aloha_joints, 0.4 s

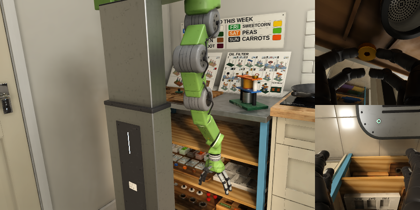R joints -7 -43 52 35 13 -51 -69, 211 -180 514, 0 0 -100, 0 100 0, 126, tips 18 -74 147, 18 74 147, -18 74 147, -18 -74 147. L joints 38 12 75 5 48 -136 129, 424 488 890, -23 -12 -97, 45 -90 0, 24, tips 18 19 131, 18 -21 131, -18 -11 127, -18 10 127. Torso joints 707. Base. Camera -815 -720 1247, 73 63 -25, 64 -76 -6
[0.671, 0.208, 1.316, 0.093, 0.843, -2.382, 2.249, 0.19, 0.018, 0.019, 0.131, 0.018, -0.021, 0.131, -0.018, -0.011, 0.127, -0.018, 0.010, 0.127, -0.131, -0.757, 0.913, 0.609, 0.234, -0.893, -1.204, 1.00, 0.018, -0.074, 0.147, 0.018, 0.074, 0.147, -0.018, 0.074, 0.147, -0.018, -0.074, 0.147, 0.707, 0.000, 0.000, 0.000]

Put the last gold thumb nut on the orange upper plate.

[0.410, -0.004, 1.613, 0.070, 0.881, -2.491, 2.171, 0.07, 0.018, 0.014, 0.128, 0.018, -0.012, 0.127, -0.018, -0.012, 0.127, -0.018, 0.011, 0.127, -0.132, -0.757, 0.913, 0.609, 0.234, -0.893, -1.203, 1.00, 0.018, -0.074, 0.147, 0.018, 0.074, 0.147, -0.018, 0.074, 0.147, -0.018, -0.074, 0.147, 0.707, 0.000, 0.000, 0.000]
